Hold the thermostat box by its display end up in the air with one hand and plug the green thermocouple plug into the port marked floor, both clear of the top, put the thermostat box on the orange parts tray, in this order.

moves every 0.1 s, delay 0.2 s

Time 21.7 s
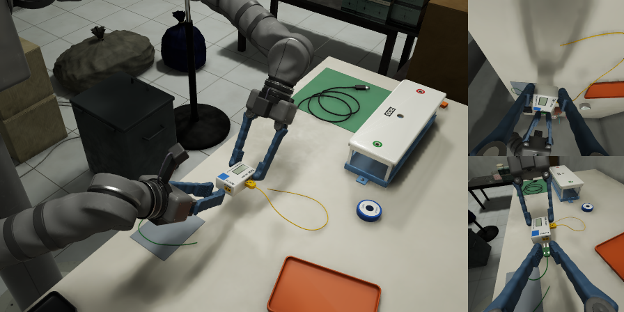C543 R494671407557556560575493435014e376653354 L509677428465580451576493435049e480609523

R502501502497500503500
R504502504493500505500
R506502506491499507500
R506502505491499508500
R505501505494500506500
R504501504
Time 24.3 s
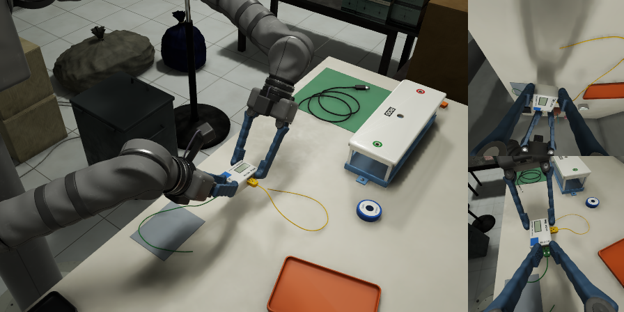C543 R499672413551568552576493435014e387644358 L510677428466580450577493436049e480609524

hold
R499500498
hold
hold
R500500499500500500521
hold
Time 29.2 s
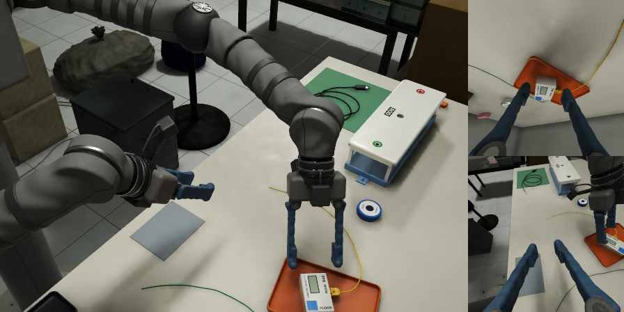C543 R487657399551568553576493436036e378641343 L541680376503586450600499505067e485611472

L499473510
L499485506
hold
hold
hold
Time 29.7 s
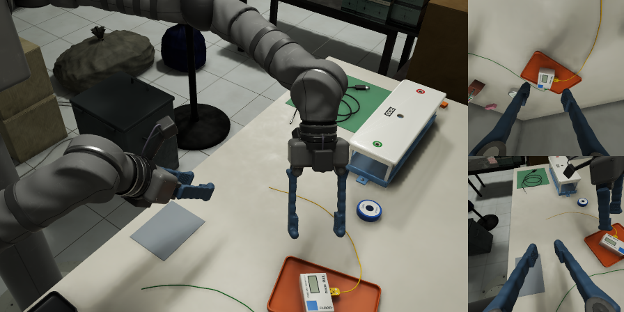C543 R487657399551568553576493436036e378641343 L540669381502587450600500505067e487606479

hold
hold
hold
hold
hold
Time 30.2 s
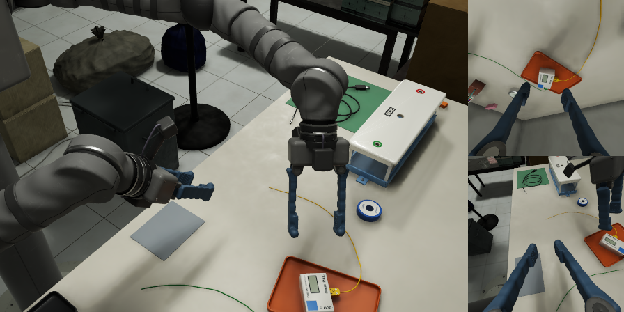C543 R487657399551568553576493436036e378641343 L540669381502586450600500505067e487606479

hold
hold
hold
hold
hold
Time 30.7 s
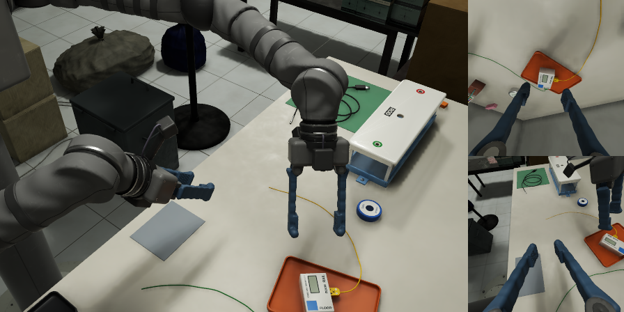C543 R487657399551568553576493436036e378641343 L540669381502586450600500505067e487606479

done
